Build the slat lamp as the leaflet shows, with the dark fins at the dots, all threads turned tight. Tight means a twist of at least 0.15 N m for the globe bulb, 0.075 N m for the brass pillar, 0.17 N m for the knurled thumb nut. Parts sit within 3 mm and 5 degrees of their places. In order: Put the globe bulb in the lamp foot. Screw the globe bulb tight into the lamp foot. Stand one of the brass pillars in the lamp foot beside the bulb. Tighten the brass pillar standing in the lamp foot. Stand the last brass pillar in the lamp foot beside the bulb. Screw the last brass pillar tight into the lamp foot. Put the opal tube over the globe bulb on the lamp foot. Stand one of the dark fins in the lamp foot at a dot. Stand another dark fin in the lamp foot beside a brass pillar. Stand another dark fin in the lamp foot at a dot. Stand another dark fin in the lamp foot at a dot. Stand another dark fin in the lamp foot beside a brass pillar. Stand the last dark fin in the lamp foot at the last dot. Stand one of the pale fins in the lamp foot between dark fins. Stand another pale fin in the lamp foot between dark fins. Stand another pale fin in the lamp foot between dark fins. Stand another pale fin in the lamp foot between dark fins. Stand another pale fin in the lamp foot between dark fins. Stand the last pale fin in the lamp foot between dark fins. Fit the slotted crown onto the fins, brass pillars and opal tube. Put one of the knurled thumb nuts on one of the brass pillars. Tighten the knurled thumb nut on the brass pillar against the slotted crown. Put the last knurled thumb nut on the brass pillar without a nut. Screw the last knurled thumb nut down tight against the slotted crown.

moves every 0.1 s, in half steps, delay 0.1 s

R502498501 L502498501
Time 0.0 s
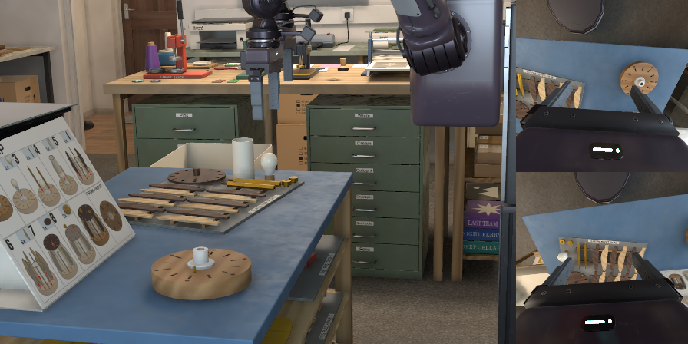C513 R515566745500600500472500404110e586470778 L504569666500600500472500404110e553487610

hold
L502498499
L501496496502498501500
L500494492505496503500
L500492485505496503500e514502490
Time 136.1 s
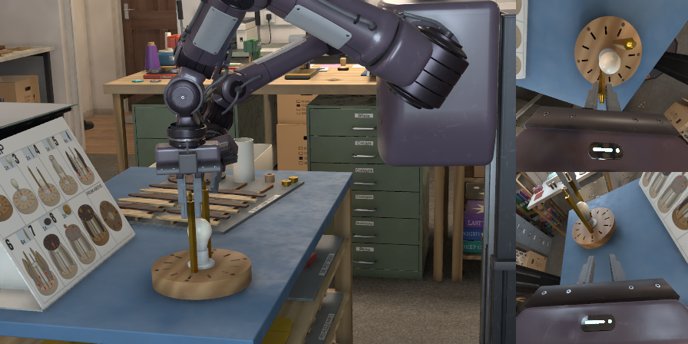C513 R471611679491557418409528529027e550537747 L468605616500600500600500496013e498499556

L504500499500614500500e496508501
L502500499500612500500e497504503
L501500498502606499510
L504500499502566499509
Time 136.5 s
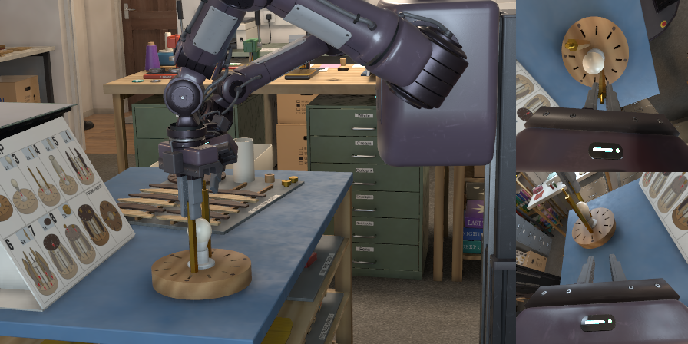C513 R471611679491557418409528529027e550537747 L468605616500600500562500422013e498499556

L504500499500522500500
hold
L501500498
hold
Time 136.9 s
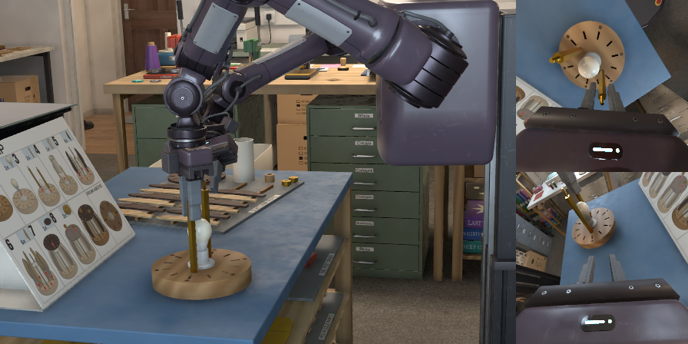C513 R471611679491557418409528529027e550537747 L469605616500600500545500411022e499497557

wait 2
L501500498500450500500
L501498498500402500500
L503498497500388500500
L503500497500388500500
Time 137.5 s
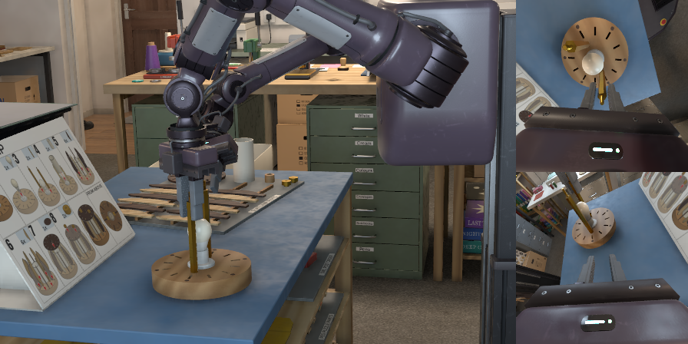C513 R472611679491557418409528529027e550537747 L468605616500600500575500434022e498500555

L501500498500386500500
L501498498500386500500
L501498498500388500500e492522494
L503498497500388500500
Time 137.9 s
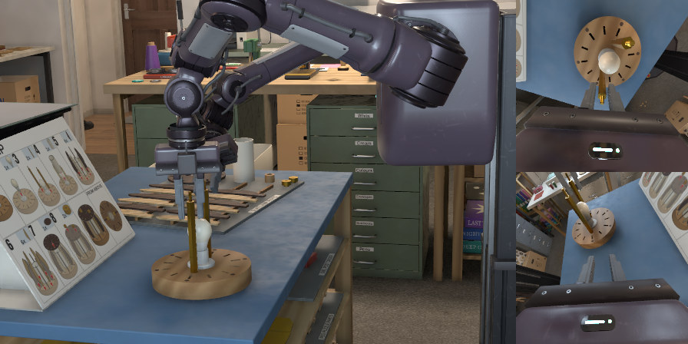C513 R471611679491557418409528529027e550537747 L468605616500600500599500514022e495507552

L503500497500386500500
L501500498501386502500
L501500498500386500500e497508503
L503498497500388500500e500498506
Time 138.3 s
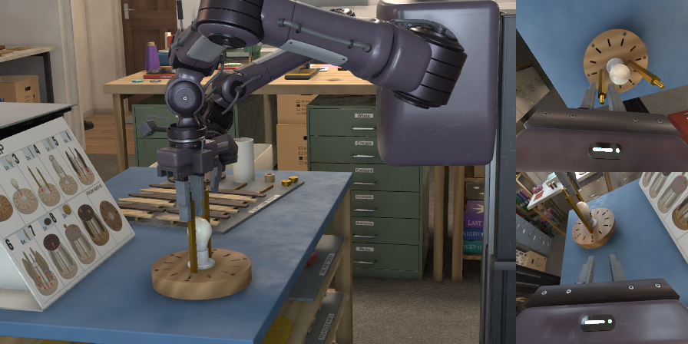C513 R472611679491557418409528529027e550537747 L468605616500600500553500585022e493512549

L502496499500388500500e500496506
L504498499500386500500e497502505
L501500498500386500500e497504505
L501500496500388500500e499502504
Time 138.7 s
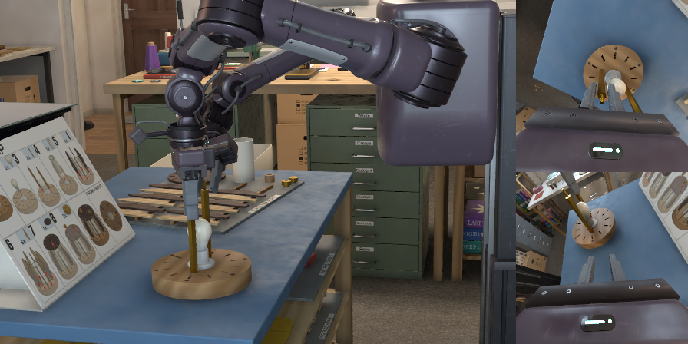C513 R472611679491557418409528529027e550537747 L469605616500600500469500595022e494511550

L501500498500386500500e497506505
L504498499500386500500e499500504
L503498497500388500500e499502502
L501498498500388500500e499498504
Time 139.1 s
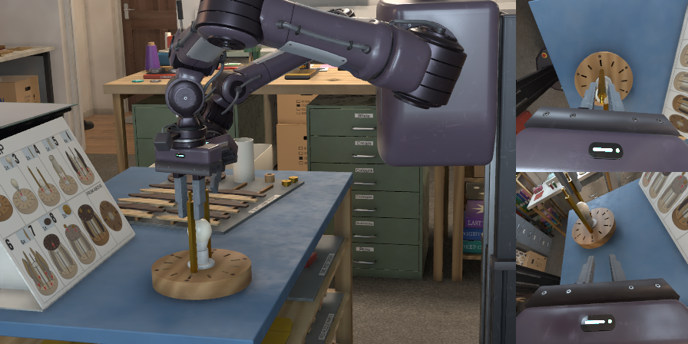C513 R471611679491557418409528529027e550537747 L468605616500600500407500537022e494512550

L501500498502386499500e497504505
L501500498502386499500e499500504
L503500497500386500500e499504502
L503498497500396500487
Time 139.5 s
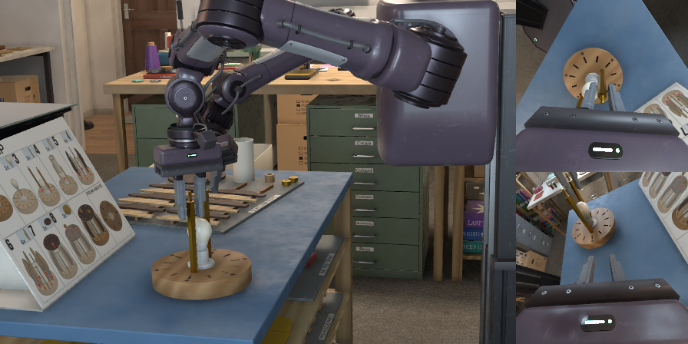C513 R471611679491557418409528529027e550537747 L468605616500600500412500453022e494511550

L503498497500436500500
L501498498500478500500
hold
hold
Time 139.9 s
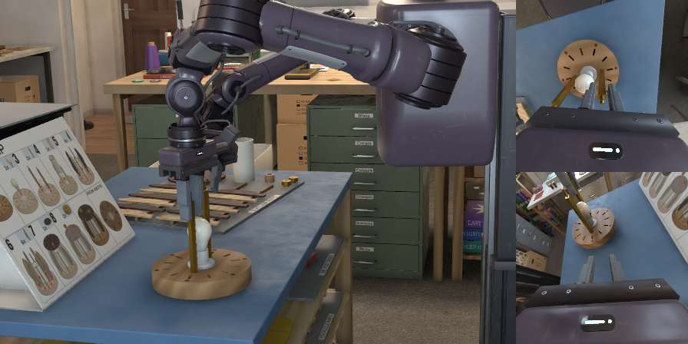C513 R471611679491557418409528529027e550537747 L469605616500600500446500416017e493514549

hold
hold
L501500498502500499495
L501500498500500500504
L501500498500500500500
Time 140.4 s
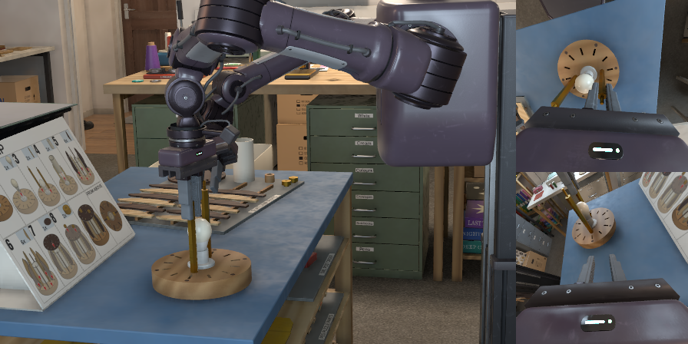C513 R472611679491557418409528529027e550537747 L469605616500600500446500416013e493514549

hold
hold
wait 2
L501500498500544500500e502486508
L501500498500588500500
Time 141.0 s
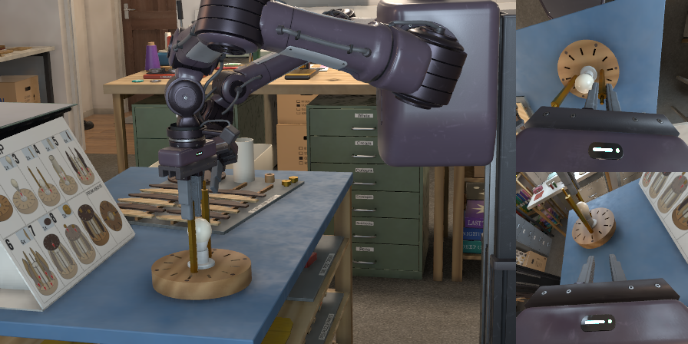C513 R472611679491557418409528529027e550537747 L468605616500600500442500419013e493514549

L502500499500602500500
L502500499500602500500e505480515
L502500499500604500500
L502500499500604500500
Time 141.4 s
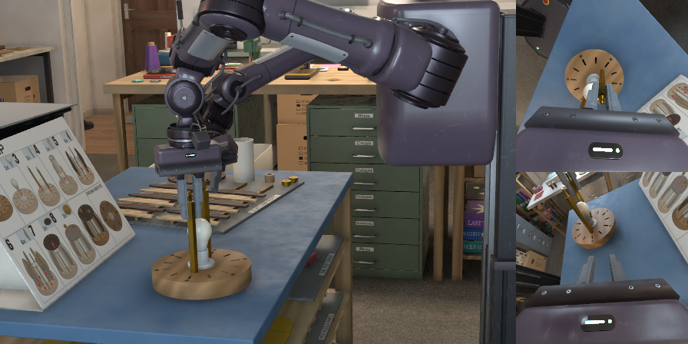C513 R472611679491557418409528529027e550537747 L468605616500600500402500483013e494509551

L501500498500604500500e508476514
L501500498501604502500
L502500499501602502500
L502500499500602500500e508476519
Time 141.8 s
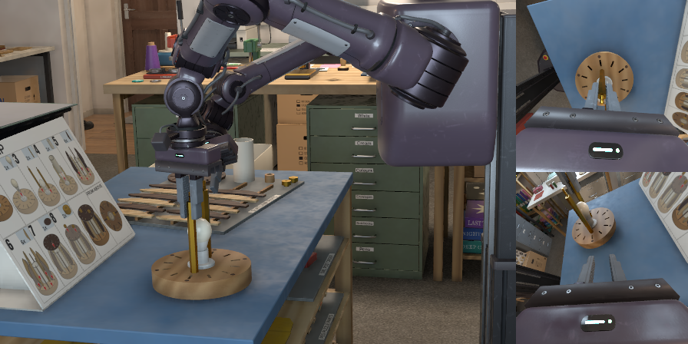C513 R472611679491557418409528529027e550537747 L468605616500600500419500559013e496504553

L501500498500604500500
L503500497501604502500
L503500497501602502500e502496508
L501500498500604500500e496510501
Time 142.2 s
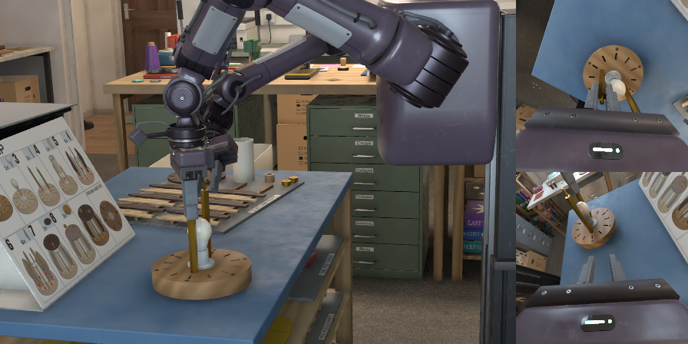C513 R472611679491557418409528529027e550537747 L468605616500600500485500599013e498498556

L503500497500604500500
L503500497501602502500e497504503
L503500497500602500500e494506502
L503500497500604500500e496506501
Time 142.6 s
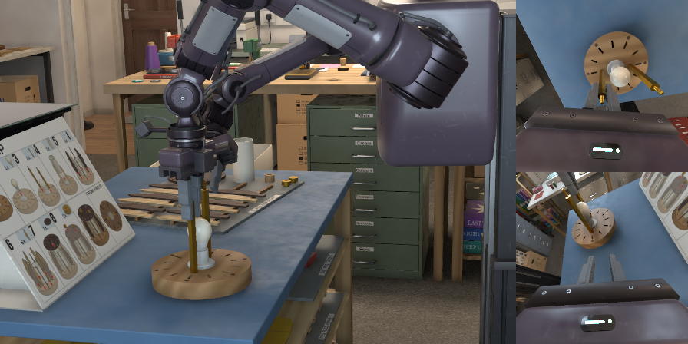C513 R471611679491557418409528529027e550537747 L468605616500600500560500580013e498499556

L503500497500604500500
L501500498500598500500e497504503
L503502497500572500500
L501502498502546499500
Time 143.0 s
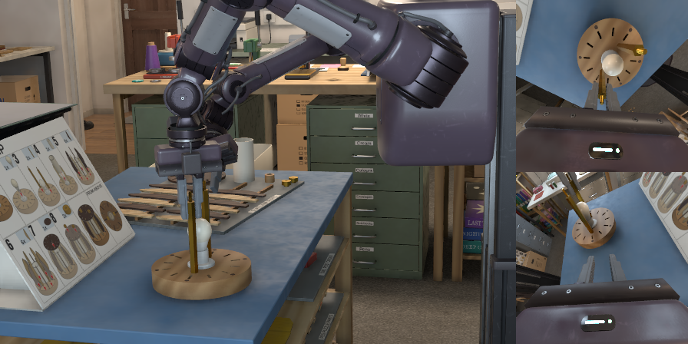C513 R472611679491557418409528529027e550537747 L468605616500600500598500518013e498499556

L501502498500534500500
L503502497500532500500e497506503
L501502498500532500500e493514496
L501502498500532500500
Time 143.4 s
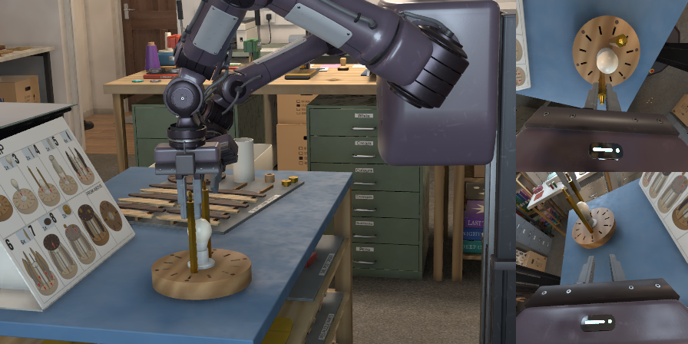C513 R472611679491557418409528529027e550537747 L468605616500600500600500491013e498498556

L501502498500532500500
L501502498500530500500
L501502498500518500500
hold
